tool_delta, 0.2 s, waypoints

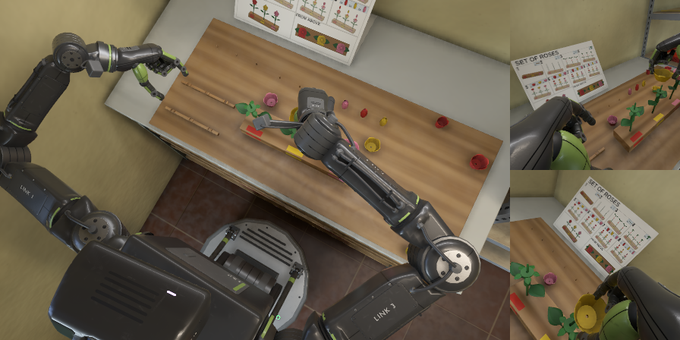R 4 779 297, -14 99 2, 17 0 99, 33, tips 16 13 125, 15 78 126, 6 44 69, -10 41 62, -21 40 56. L -306 748 388, 40 84 -35, -73 7 -68, 45, tips 15 -6 124, 15 -87 126, 7 -44 74, -10 -40 66, -21 -40 59. Base. Camera 1017, -13 97 22, 99 14 0

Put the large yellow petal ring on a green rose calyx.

R508493506500500500485t500504500i500496500m500500500r500500500l500500500 L500500500500500500501t500500500m500500499r500500500l500500500 B500500500
